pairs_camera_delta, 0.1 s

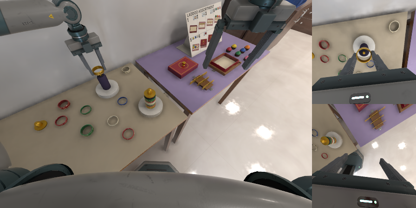R 242 -137 396, 0 56 83, 100 3 -2, 128. L -313 -183 615, 0 56 83, 78 -51 35, 58. Base. Camera 570, 0 -56 -83

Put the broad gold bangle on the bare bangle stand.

R: position x=+0 y=+0 z=+0 | L: position x=+0 y=+17 z=+26 grip=-12 | base forward=+0 left=+0 turn_left=+0.0
